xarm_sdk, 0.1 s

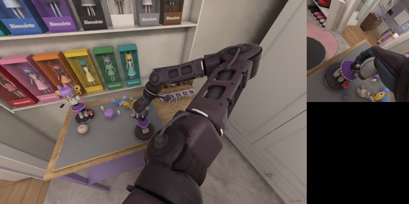R 250 -375 945, 0 2 -100, 57 82 2, 19, tips 13 24 104, 19 55 105, 5 55 105, -9 36 47, -18 35 43. Base. Head -68 43. Camera 81 -111 1358, 28 -66 -70, -93 -38 -1
arm.set_servo_cartesian([249.9, -375.4, 945.4, 179.1, -0.4, 145.5])
arm.set_gripper_position(198)
arm.move_thumb(12.6, 23.6, 103.9)
arm.move_index(19.3, 55.3, 105.0)
arm.move_middle(5.1, 54.7, 104.8)
arm.move_ring(-8.7, 36.1, 46.8)
arm.move_little(-18.4, 35.1, 42.9)
base.move(0.0, 0.0, 0.0)
head.move(-67.8, 43.3)

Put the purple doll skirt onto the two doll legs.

arm.set_servo_cartesian([249.8, -375.8, 944.3, 179.1, -0.4, 145.5])
arm.set_gripper_position(40)
arm.move_thumb(14.3, 38.2, 99.8)
arm.move_index(18.4, 47.4, 102.6)
arm.move_middle(5.0, 48.8, 102.5)
arm.move_ring(-8.9, 35.4, 47.1)
arm.move_little(-18.1, 35.1, 43.0)
base.move(0.0, 0.2, 0.0)
